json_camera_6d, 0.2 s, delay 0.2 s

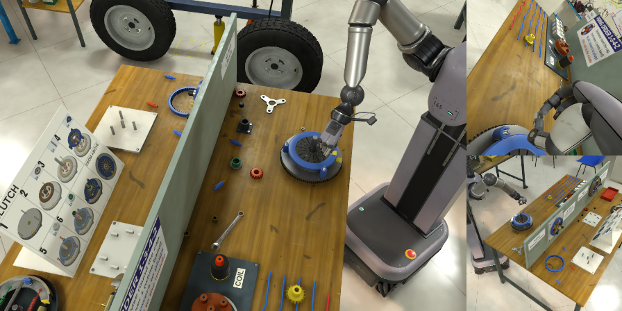R 303 -5 1389, -1 64 77, -64 59 -50, 3, tips 15 27 90, 16 47 92, 6 38 53, -9 36 47. Base. Camera 1244, 0 -63 -78
{"arm": {"position": [0.303, -0.005, 1.389], "rotation": [0.772, 0.493, -0.402, -0.636, 0.591, -0.496], "gripper": 0.003, "thumb": [0.015, 0.027, 0.090], "index": [0.016, 0.047, 0.092], "middle": [0.006, 0.038, 0.053], "ring": [-0.009, 0.036, 0.047]}, "base": [0.000, 0.000, 0.000]}

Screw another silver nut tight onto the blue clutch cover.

{"arm": {"position": [0.303, -0.008, 1.390], "rotation": [0.771, 0.492, -0.403, -0.636, 0.588, -0.499], "gripper": 0.000, "thumb": [0.015, 0.032, 0.088], "index": [0.017, 0.042, 0.089], "middle": [0.006, 0.037, 0.053], "ring": [-0.009, 0.035, 0.047]}, "base": [-0.002, -0.001, 0.001]}
